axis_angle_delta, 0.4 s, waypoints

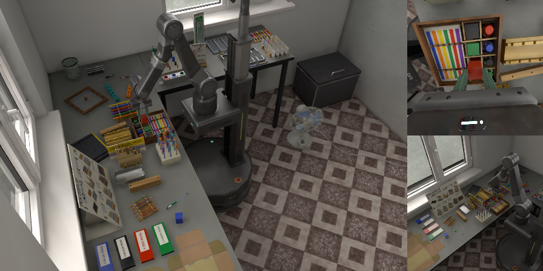R 422 -50 115, 0 0 -100, 100 -6 0, 33. Base. Camera 735 1463 1514, -28 -63 -72, -90 43 -2

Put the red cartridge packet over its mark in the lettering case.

position: -0.1 -0.1 -1.8; gripper: 3.0
base: 0.0 0.0 0.0
